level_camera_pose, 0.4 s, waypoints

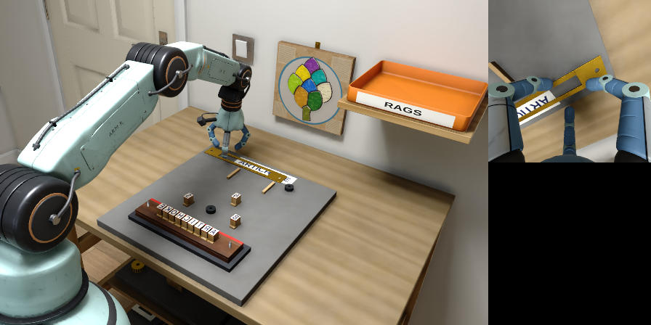R -31 690 1177, -8 100 6, 8 -5 100, 56, tips 0 -36 138, 31 18 137, -31 18 137. Base. Camera 739, 2 53 85, 100 -4 0
R492672544492600506508495600056t500500500i500500500m500500500 B500500500

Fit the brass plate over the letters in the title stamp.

R492680545492599506509494599056t500499501m500501500
